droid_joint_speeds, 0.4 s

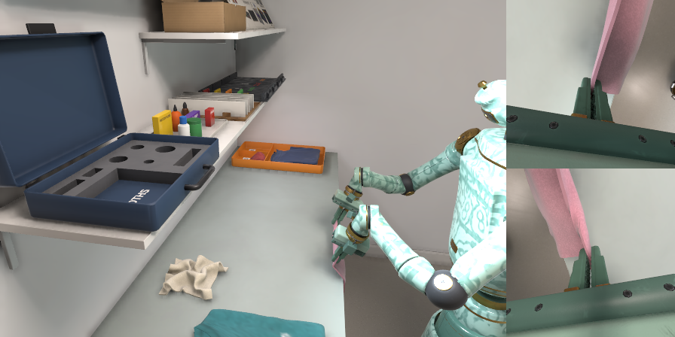R joints 42 25 -39 105 68 -108 -14, 538 -141 875, 40 18 -90, 91 0 41, 4. L joints 56 28 -61 101 71 -98 -3, 537 92 870, 39 -17 -91, -92 1 -39, 3. Torso joints 315. Base. Camera 611 1116 1606, 19 -91 -38, -98 -20 0

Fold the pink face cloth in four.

[0.13, -0.10, 0.01, -0.34, -0.08, 0.19, -0.22, 0.97, 0.07, -0.11, 0.04, -0.34, -0.04, 0.19, -0.27, 0.97, 0.000, 0.000, 0.000, 0.000]
